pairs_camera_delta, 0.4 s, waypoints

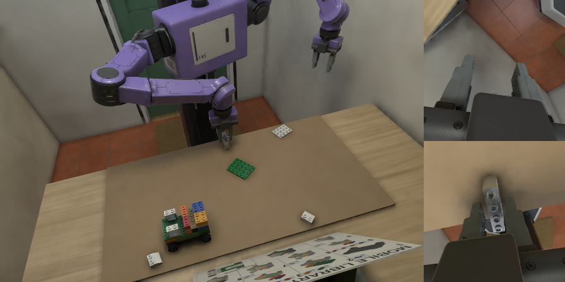R 50 -16 990, 10 69 71, -98 20 -6, 27. L 438 -298 1041, 10 69 71, -76 -41 50, 48. Base. Camera 754, -10 -69 -71

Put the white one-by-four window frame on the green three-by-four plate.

R: position x=+1 y=+9 z=+9 rotation rx=+0.0 ry=+0.1 rz=-0.1 | L: position x=+0 y=+0 z=+0 | base forward=+0 left=+0 turn_left=+0.0
